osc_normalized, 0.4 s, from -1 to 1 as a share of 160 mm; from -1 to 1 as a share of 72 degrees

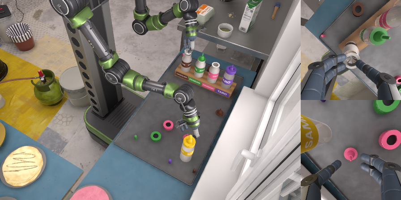R 664 -172 67, 0 0 -100, -94 34 0, 41, tips 0 -30 145, 12 29 146, -12 28 146. L 420 207 204, 0 0 -100, 76 -65 0, 20, tips 0 19 145, 12 -18 147, -12 -18 147. Base. Camera 885 -777 1137, -36 49 -79, 81 59 -1

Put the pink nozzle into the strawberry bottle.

[0.000, -0.007, -0.188, 0.000, 0.000, -0.003, 0.34, 0.000, 0.000, 0.000, 0.000, 0.000, 0.000, 0.000, 0.000, 0.000, -0.009, 0.000, -0.094, 0.000, 0.000, 0.000, 0.92, 0.000, 0.000, 0.000, 0.000, 0.000, 0.000, 0.000, 0.000, 0.000, 0.000, 0.000, 0.000]
